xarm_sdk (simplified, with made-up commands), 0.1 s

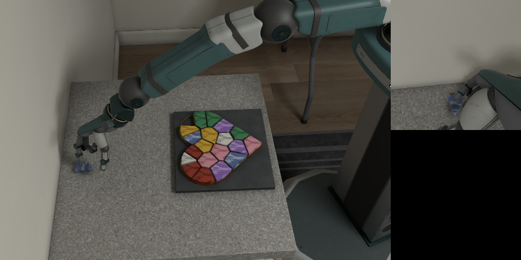R 842 -127 49, 28 43 -86, 60 -77 -19, 38, tips 15 10 124, 15 83 125, 7 44 74. Base. Camera 887 651 1063, -25 -59 -77, -92 39 0
arm.set_servo_cartesian([842.4, -127.1, 49.4, -167.4, -28.3, 32.0])
arm.set_gripper_position(334)
arm.move_thumb(15.1, 10.5, 124.4)
arm.move_index(15.0, 82.6, 125.2)
arm.move_middle(6.5, 43.9, 74.3)
base.move(0.0, 0.0, 0.0)

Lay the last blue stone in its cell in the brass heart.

arm.set_servo_cartesian([842.3, -127.1, 38.4, -167.5, -28.3, 32.1])
arm.set_gripper_position(333)
arm.move_thumb(15.1, 10.1, 124.4)
arm.move_index(15.0, 82.8, 125.2)
arm.move_middle(6.6, 43.9, 74.4)
base.move(0.1, 0.0, 0.0)
